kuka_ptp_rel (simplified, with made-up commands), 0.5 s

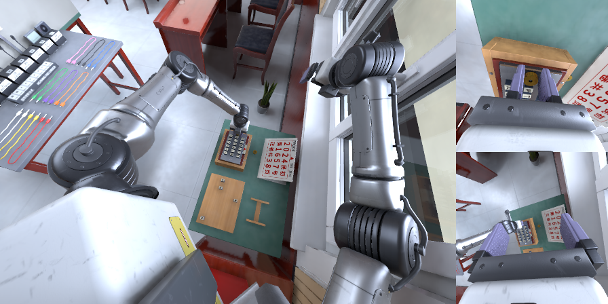R joints 79 -12 -59 57 56 -77 28, 632 206 517, 35 45 -82, 57 -80 -19, 94. L joints 69 49 -118 81 81 -46 -100, 477 382 97, -1 0 -100, 66 -75 -1, 27. Torso joints 512. Base. Head 57 68. Camera 190 48 875, 20 31 -93, 84 -54 0

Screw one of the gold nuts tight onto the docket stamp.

R: PTP_REL {A1 -0.08, A2 0.04, A3 -0.03, A4 0.19, A5 -0.03, A6 -0.05, A7 0.13}
L: PTP_REL {A1 -0.62, A2 1.16, A3 0.73, A4 0.73, A5 -0.82, A6 -0.22, A7 8.63}
L: GRIP(30.3)
